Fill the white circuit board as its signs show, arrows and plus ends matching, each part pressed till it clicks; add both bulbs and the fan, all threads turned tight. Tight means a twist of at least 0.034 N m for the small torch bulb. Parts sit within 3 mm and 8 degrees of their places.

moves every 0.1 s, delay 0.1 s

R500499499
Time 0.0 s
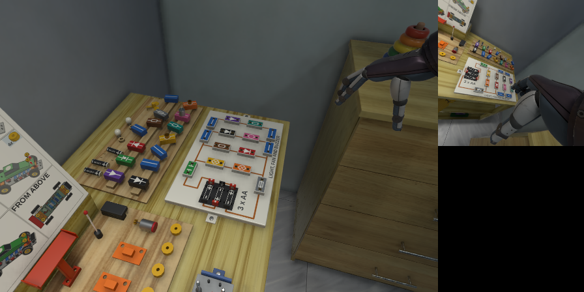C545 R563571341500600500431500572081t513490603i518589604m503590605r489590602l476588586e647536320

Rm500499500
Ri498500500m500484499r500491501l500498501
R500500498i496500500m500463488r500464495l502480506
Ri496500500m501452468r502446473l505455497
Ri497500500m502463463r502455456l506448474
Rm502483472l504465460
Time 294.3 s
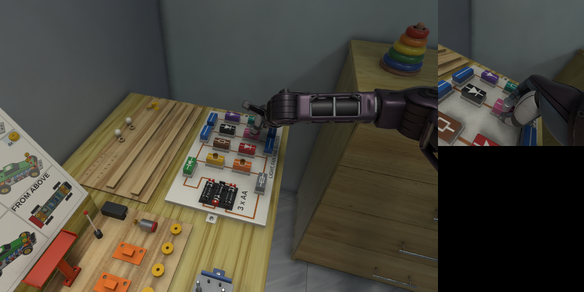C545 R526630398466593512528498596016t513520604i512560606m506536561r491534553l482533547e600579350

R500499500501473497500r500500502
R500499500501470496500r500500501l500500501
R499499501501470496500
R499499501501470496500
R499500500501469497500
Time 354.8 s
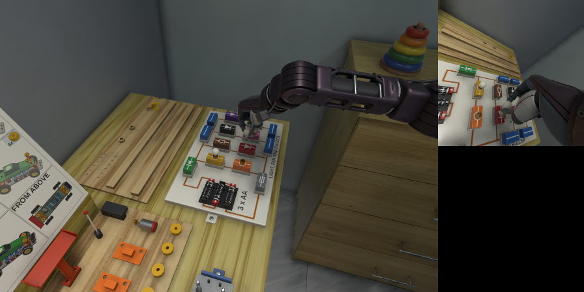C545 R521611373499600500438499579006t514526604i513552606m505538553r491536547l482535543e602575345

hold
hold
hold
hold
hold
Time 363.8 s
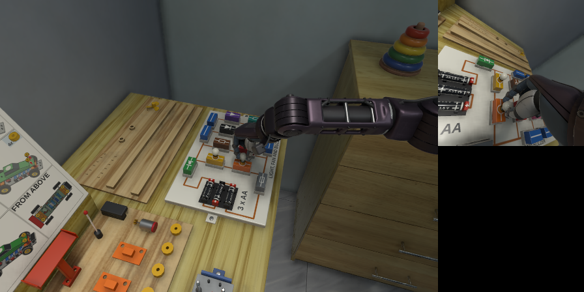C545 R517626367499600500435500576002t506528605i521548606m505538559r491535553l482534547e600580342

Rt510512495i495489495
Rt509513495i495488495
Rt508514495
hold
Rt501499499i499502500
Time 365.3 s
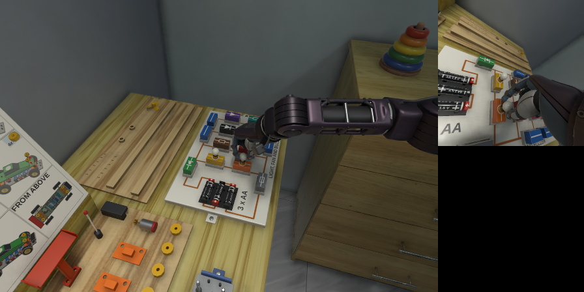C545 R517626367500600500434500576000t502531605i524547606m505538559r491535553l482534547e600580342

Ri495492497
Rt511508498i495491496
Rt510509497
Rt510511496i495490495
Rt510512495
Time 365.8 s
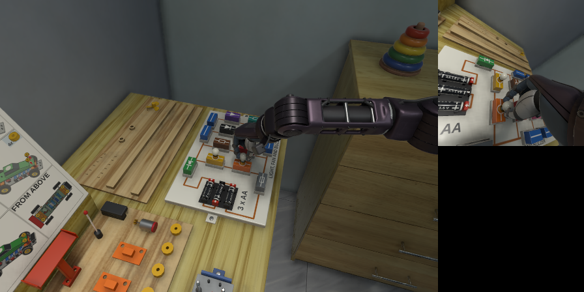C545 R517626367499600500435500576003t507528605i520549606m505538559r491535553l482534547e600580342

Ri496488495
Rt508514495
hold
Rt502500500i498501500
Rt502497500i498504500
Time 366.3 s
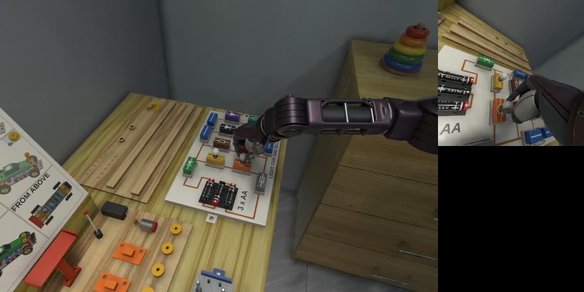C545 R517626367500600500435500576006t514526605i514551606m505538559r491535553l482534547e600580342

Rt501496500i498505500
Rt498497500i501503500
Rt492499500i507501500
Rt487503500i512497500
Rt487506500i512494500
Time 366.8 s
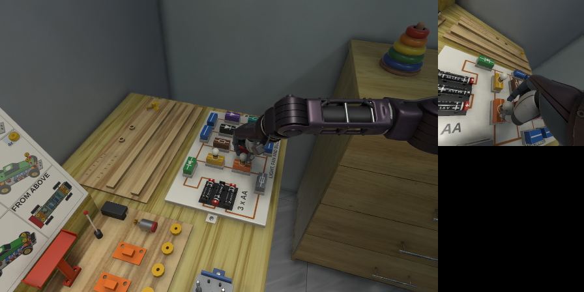C545 R517626367499600500434500576012t510523605i517556606m505538559r491535553l482534547e600580342

Rt493508499i506493499
Rt503510499i499490498
Rt510513498i494487496
Rt511512498i494487496
Rt511507499i495491497
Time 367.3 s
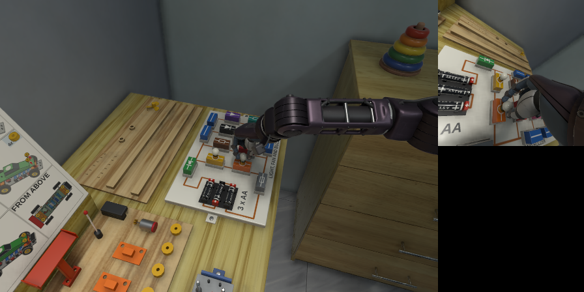C545 R517626367500600500435500576000t503531605i524546605m505538559r491535553l482534547e600580342

Ri495492497
Rt511508498i494491496
Rt511510497i494491496
R501500499t511511496
Rt510513495i495489495
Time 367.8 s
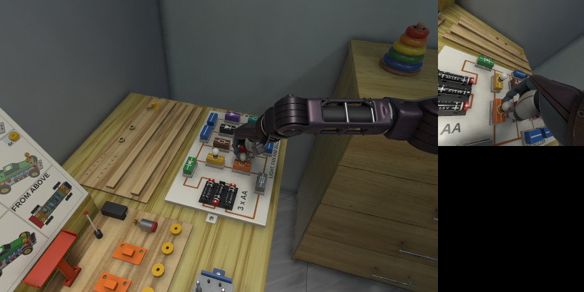C545 R517626367499600500434500576004t508528605i519550606m505538559r491535553l482534547e600580342

Rt509514495
hold
Ri501486496
Rt501498499i500502500
Rt500495499i499505500
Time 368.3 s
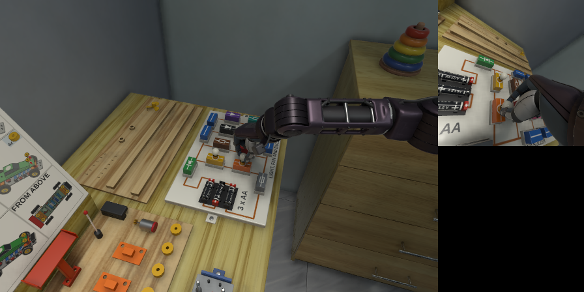C545 R517626367499600500435500576006t515527605i513552606m505537559r491535553l482534547e601580342

Rt499495500i500504500
Rt494498500i505502500
Rt488502500i510499500
Rt486506500i512495500
Rt490507500i508494500
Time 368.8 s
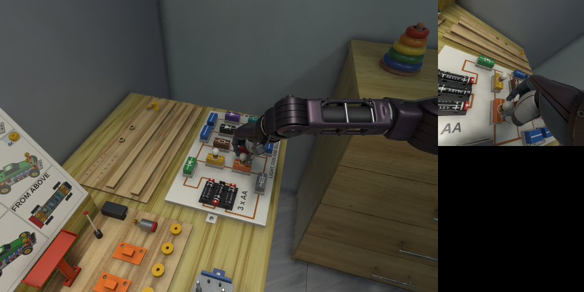C545 R517626367500600500434500576011t507523605i520555606m505537559r491535553l482534547e600580342

Rt499509500i502491499
Rt507512499i495488497
Rt511513498i493487496
Rt512508499i495491497
hold
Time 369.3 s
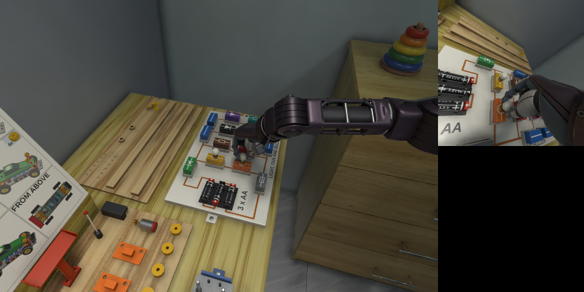C545 R517626367499600500434500576000t503531605i522547606m505537559r491535553l482534547e600580342

Rt511508498i496491496
Rt510510497i495490496
Rt510511496i494490495
Rt510512495
Ri496488495
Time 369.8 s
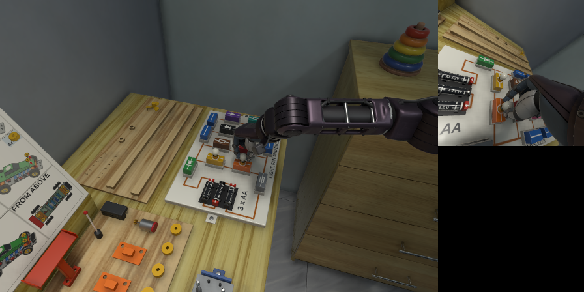C545 R517626367499600500434500576004t508527605i518550606m505537559r491535553l482534547e600580342

Rt508514495
hold
Rt502500499i498501500
Rt502496499i498504500
Ri498505500
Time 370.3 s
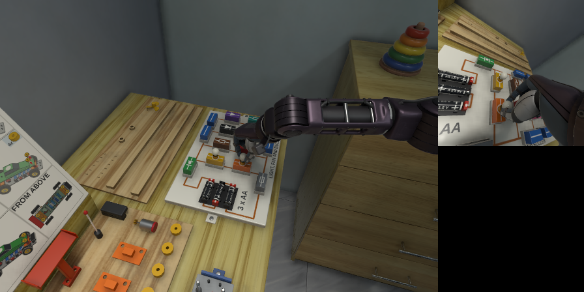C545 R517626367499600500435500576007t514525605i513553606m505538559r491535553l482534547e601580342

Rt497497500i502503500
R501500499t490500500i508500500
Rt486504500i512496500
Rt488506500i512494500
Rt495508500i505493499
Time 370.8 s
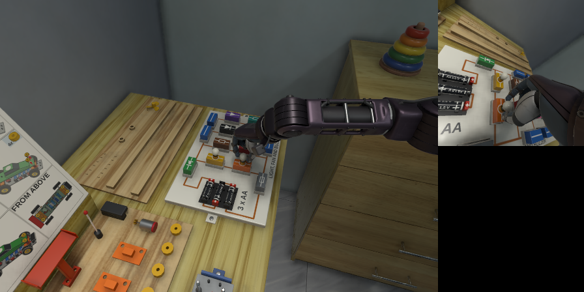C545 R517627367499600500434500576009t504524605i522554606m505538559r491535553l482534547e600580342

Rt504511500i498490498
Rt510513498i493487496
Rt512508499
hold
Rt511508498i495491496
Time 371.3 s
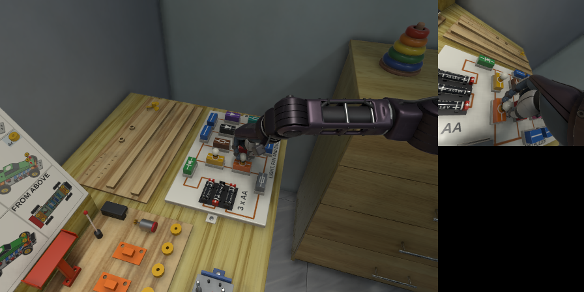C545 R517627367499600500434500576000t504530605i523547606m505538559r491535553l482534547e600580342

Rt510509497
Rt510510496i494490495
Rt510512496
Ri495489495
Rt509514495
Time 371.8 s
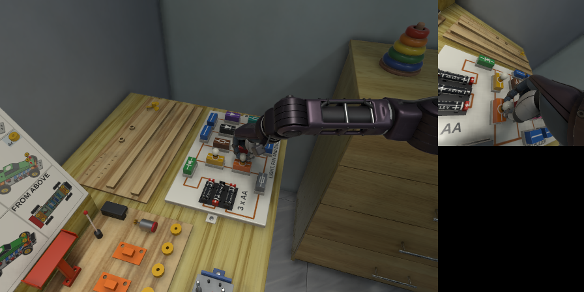C545 R517627367499600500434500576005t510527605i518551606m505538559r491535553l482534547e600580342

Ri498487496
Rt503500499i498500500
Rt501497499i499503500
Rt500495500i499504500
Rt498496500i501503500
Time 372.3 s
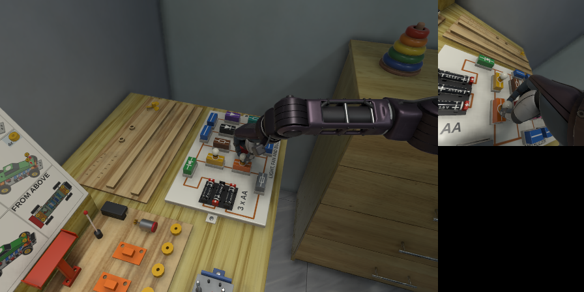C545 R517627367499600500435500576009t515525604i513554606m505538559r491535553l482534547e600580342

Rt493498500i506501500
Rt488503500i511498500
Rt486506500i512495500
Rt492508500i508493500
Rt500510499i500491498
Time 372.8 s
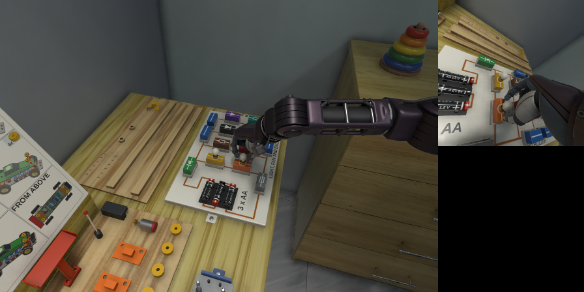C545 R517627367499600500434500576008t502525605i524553606m505538559r491535553l482534547e600580342

Rt508512499i494487497
Rt511512498i493487496
Rt511507499i495491497
Rt511507498
Rt511508498i495491496
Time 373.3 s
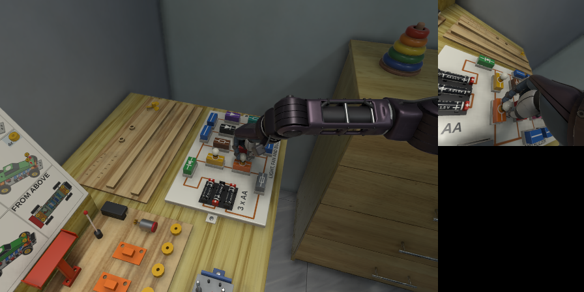C545 R517626367499600500434500576000t504530605i522547606m505538559r491535553l482534547e600580342

Rt511510497
Rt510511496i495490495
Rt510512495i496489495
Rt509513495i496488495
hold
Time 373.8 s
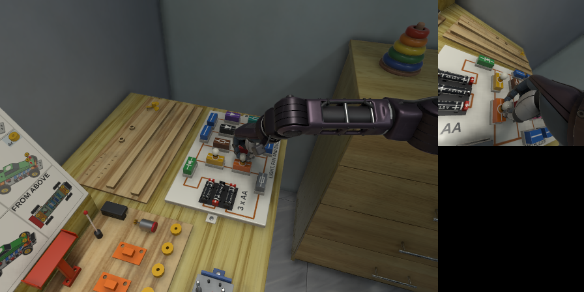C545 R517627367499600500435500576005t511527605i517551606m505538559r491535553l482534547e600580342

hold
Rt502499500i498502500
Rt501496500i498505500
Rt500496500
Rt496497500i504502500
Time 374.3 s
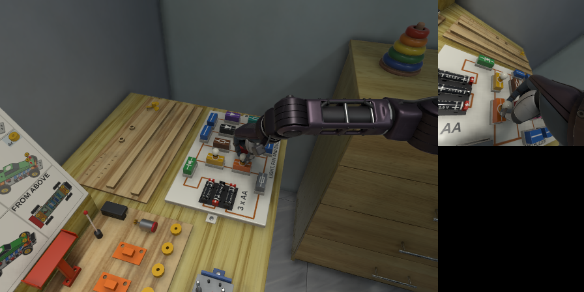C545 R517627367499600500434500576009t515524605i512555606m505538559r491535553l482534547e600580342

Rt489500500i509499500
Rt486504500i512495500
Rt489507500i510494500
Rt497509499i503492499
Rt506512499i497489498
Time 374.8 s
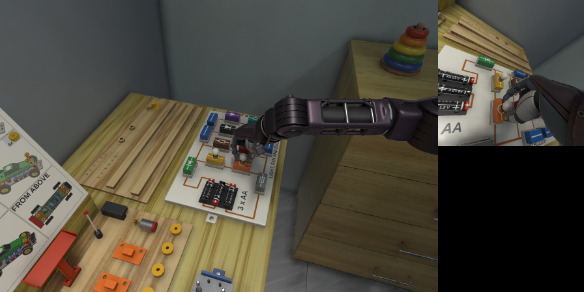C545 R517627367499600500434500576006t501526605i525551606m505538559r491535553l482534547e600580342

Rt510513498i493487496
Rt512508499i495491497
Ri495491497
Rt511508498
Rt511509497i495490496
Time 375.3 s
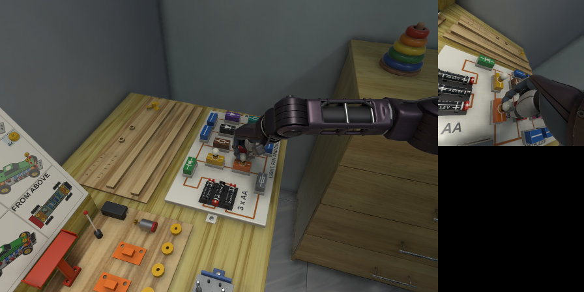C545 R517626367499600500435500576001t505530605i522548606m505538559r491535553l482534547e600580342

Rt510510496i495489495
Rt510512496i495489495
Rt509513495i496488495
Rt508514495i497487495
hold
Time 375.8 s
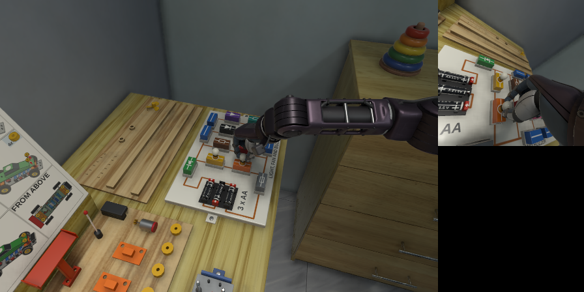C545 R517627367499600500435500576005t512527605i516551606m505538559r491535553l482534547e600580342

Rt502500500i497501500
Rt501497500i498504500
Rt501496500i499505500
Rt498497499i501503499
R501500500t492499499i507501499
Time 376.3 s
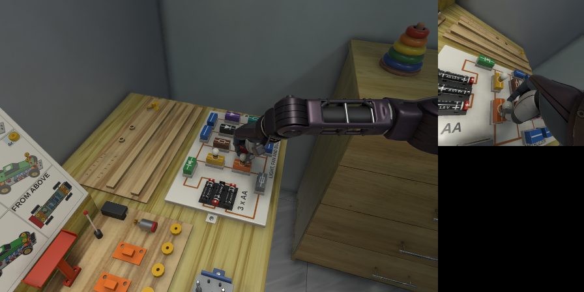C545 R517627367499600500434500576011t515524605i513555606m505538559r491535553l482534547e600580342

Rt487503500i511497500
Rt487506500i512494500
Rt494507500i507493500
Rt502510499i499490498
Rt509512499i493487497
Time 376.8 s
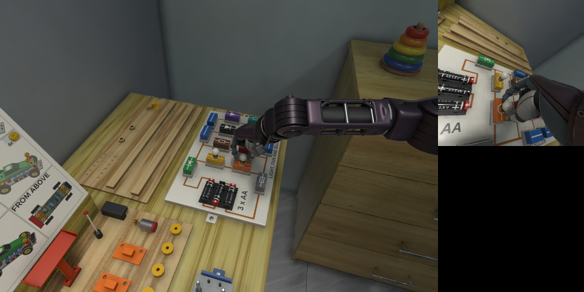C545 R517627367500600500434500576003t501528605i526550606m505538559r491535553l482534547e600580342

Rt510512498i493487496
Rt511507499i495491497
Rt511508498
Rt511508498i495491496
Rt511510497
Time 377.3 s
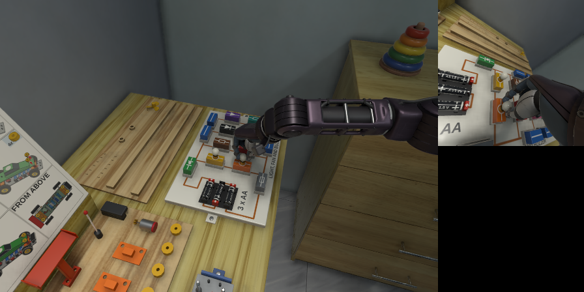C545 R517627367499600500435500576001t505529605i522548606m505538559r491535553l482534547e600580342

Rt511511496i495489495
Ri496488495
Rt509513495i496487495
Rt508514495
Rt506515495
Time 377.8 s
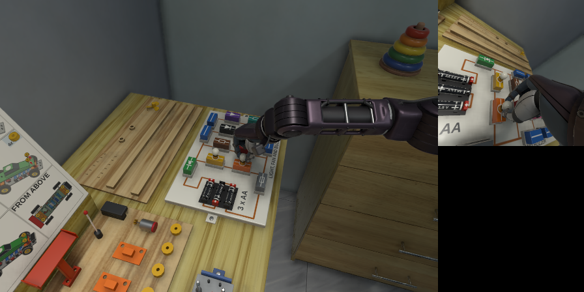C545 R517627367499600500435500576006t513526605i514551606m505538559r491535553l482534547e600580342

Rt501498500i500503500
Rt500496500i499505500
R500499498t498496500i500505500
Rt494498500i505502500
Rt488501500i510499500
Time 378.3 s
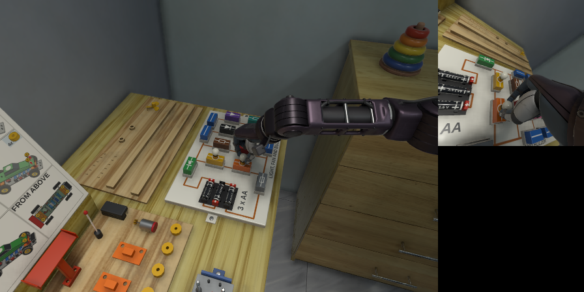C545 R517627367499600500434500576011t515523605i513556606m505538559r491535553l482534547e600580342

Rt486505500i512495500
Rt491507499i509493499
Rt499509499i502491499
Rt507512498i495488497
Rt510513498i493487496
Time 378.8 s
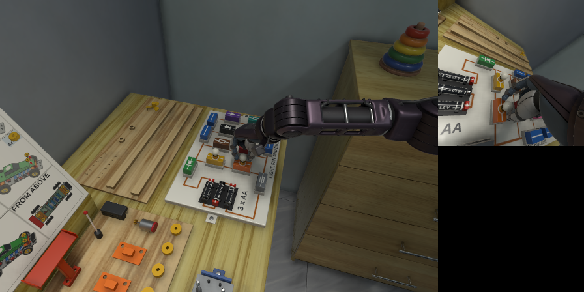C545 R516627367500600500434500576000t502530605i525548605m505538559r491535553l482534547e600580342

Rt511508499i495491497
Rt511508499
Rt511508498i495492496
Rt511510497
Rt510511496i494490495
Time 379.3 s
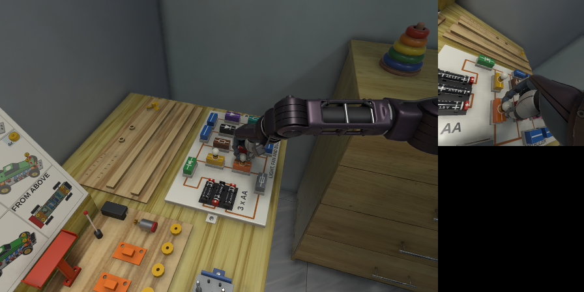C545 R517627367499600500434500576002t506529605i521548606m505538559r491535553l482534547e600580342

Rt510512495
Rt509513495i496488495
Rt508514495i498487496
Rt506515495
Rt502500500i499501500
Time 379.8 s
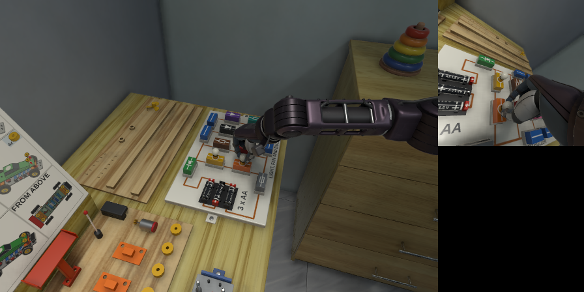C545 R517627367500600500435500576006t514526605i513552606m505538559r491535553l482534547e600580342

Rt500496500i499504500
Rt500496500i500505500
Rt496497500i503503500
Rt490500500i508500500
Rt487504500i512496500
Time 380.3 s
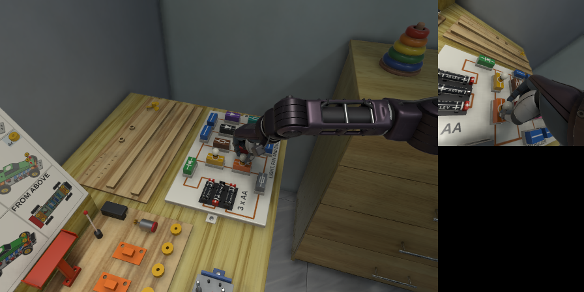C545 R516627367499600500434500576012t513523605i514556606m505538559r491535553l482534547e600580342

Rt488506499i511494499
Rt495508499i504493499
Rt504511499i498490498
Rt510513499i493487497
Rt512508499i494490497
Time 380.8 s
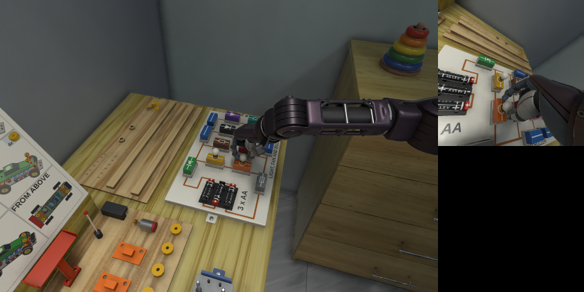C545 R517627367500600500435500576000t502531605i524547605m505538559r491535553l482534547e600580342

hold
Rt511508498
Rt510510497i495491496
Rt510511496i495490495
Rt510512496i495489495
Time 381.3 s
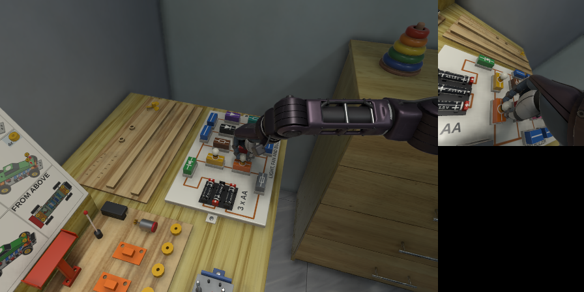C545 R517627367499600500435500576003t507528605i520549606m505538559r491535553l482534547e600580342

Rt509513495
Rt508514495i497487495
hold
Rt503500500i498501500
Rt501498499i500503500
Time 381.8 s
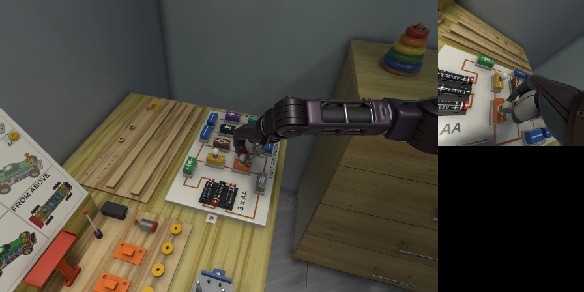C545 R517627367500600500435500576006t514526605i513551606m505538559r491535553l482534547e600580342

Rt501496499i500505500
Rt499497500i501503500
Rt493498500i506501500
Rt487502500i510498500
Rt486506500i512495500
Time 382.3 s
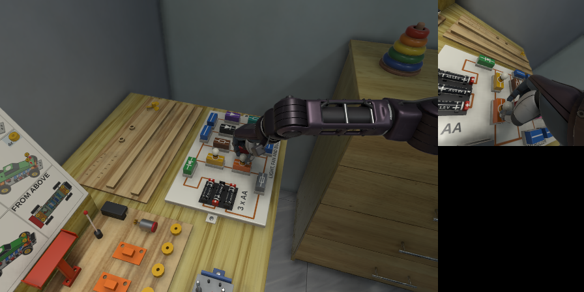C545 R516627367499600500434500576012t511522605i516556606m505538559r491535553l482534547e600580342

Rt492508500i508493500
R501500499t501510500i501491499
Rt508512499i494487497
Rt511512498i493487496
Rt511507499i494491497
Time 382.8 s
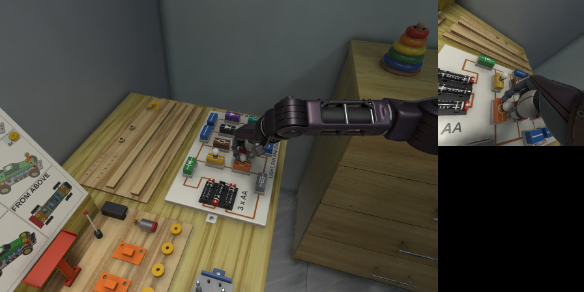C545 R517627367499600500434500576000t503531605i523546606m505538559r491535553l482534547e600580342

Rt511507498i495492496
Rt511508498
Rt511510497i496490496
Rt510512496i495490495
Rt510512495i495489495
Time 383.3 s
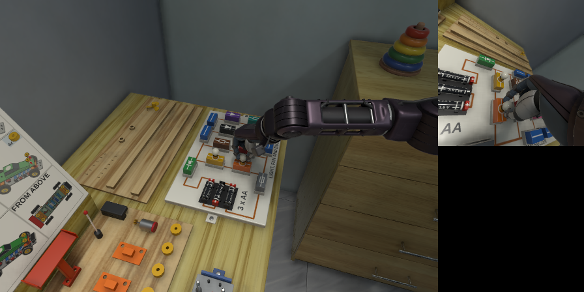C545 R517627367500600500435500576003t508528605i520549606m505538559r491535553l482534547e600580342

Rt509513495i496488495
hold
R501498499t506515495
Rt502499500i499502500
Rt501496500i498505500
